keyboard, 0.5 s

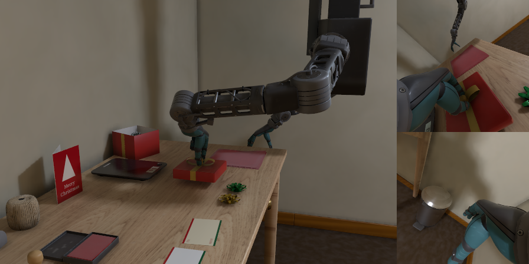R 325 598 2023, 0 100 0, -95 0 30, 96, tips 15 -12 123, 21 106 124, 4 106 125, -13 107 122. L 2 396 1214, -1 100 0, -32 0 -95, 3, tips 15 -33 124, 16 -60 125, 6 -44 65, -10 -41 57. Base. Camera 1222, 0 24 97, 100 1 0

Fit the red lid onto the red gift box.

L> a22 r91 w22 q6 l1 x3
